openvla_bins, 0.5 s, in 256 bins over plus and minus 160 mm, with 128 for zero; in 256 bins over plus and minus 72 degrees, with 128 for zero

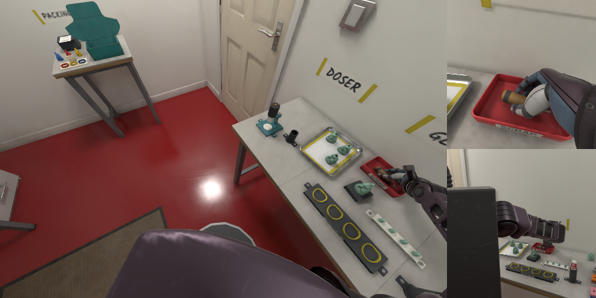R 658 101 609, -16 2 99, 96 -25 16, 20, tips 13 20 104, 20 53 105, 5 53 105, -8 36 47, -18 35 42. Base. Camera 586, 0 -55 -84

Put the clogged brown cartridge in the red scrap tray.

129 120 116 128 128 128 119 128 121 129 128 138 128 128 138 128 128 127 132 128 127 131 128 128 128
